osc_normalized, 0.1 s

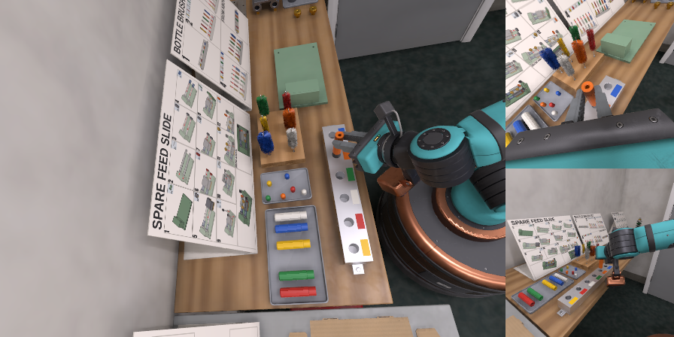R 509 -168 117, 41 -71 -57, -87 -50 -1, 19. Camera 709 144 731, 3 -46 -89, -94 29 -18

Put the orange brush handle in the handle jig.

[0.000, 0.000, -0.003, 0.000, 0.000, 0.000, 0.99]
